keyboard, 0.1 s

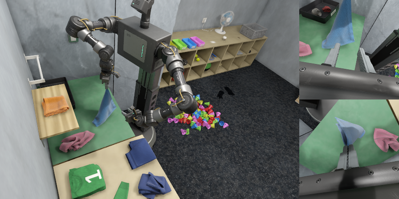R -178 942 1061, 0 100 0, -1 0 -100, 1. L -17 1021 910, -55 42 72, 80 0 61, 43. Base. Camera 2058, 10 69 72, 99 -15 0

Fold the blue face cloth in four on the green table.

R> d5 f6 w2 x1
